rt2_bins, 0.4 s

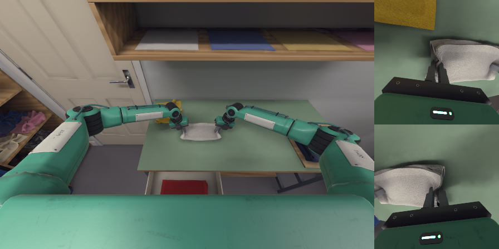R 610 -202 839, 1 29 -96, 0 -96 -29, 12. L 609 23 837, 0 -28 -96, -1 -96 28, 8. Base. Head 0 52. Camera 129 0 1528, 61 0 -79, 0 -100 0

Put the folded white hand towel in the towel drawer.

0 126 126 143 133 129 128 239 126 128 143 124 128 128 245 128 128 128 128 128
